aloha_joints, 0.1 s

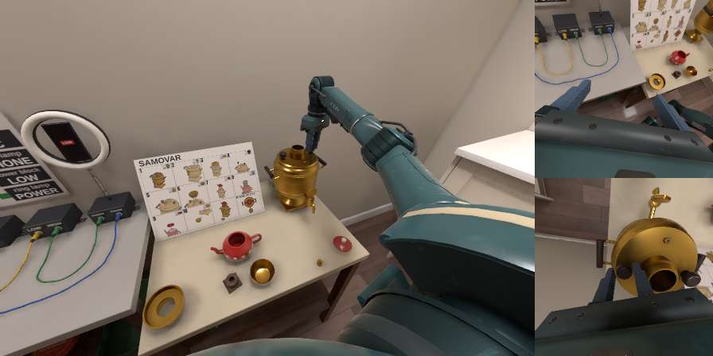R joints 84 52 -55 46 -114 108 160, 536 -533 267, 1 0 -100, -16 99 0, 31. L joints -6 63 39 123 -83 86 -17, 389 353 316, 53 -48 -70, -67 -74 0, 110. Torso joints 326. Base. Camera 103 -48 570, 68 -44 -58, -55 -84 0
[-0.104, 1.099, 0.673, 2.154, -1.445, 1.508, -0.302, 1.00, 1.458, 0.903, -0.963, 0.807, -1.996, 1.879, 2.794, 0.28, 0.326, 0.000, 0.000, 0.000]

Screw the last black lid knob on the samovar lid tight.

[-0.104, 1.100, 0.672, 2.154, -1.445, 1.508, -0.302, 1.00, 1.491, 0.902, -1.000, 0.792, -1.973, 1.882, 2.312, 0.28, 0.326, 0.000, 0.000, 0.000]
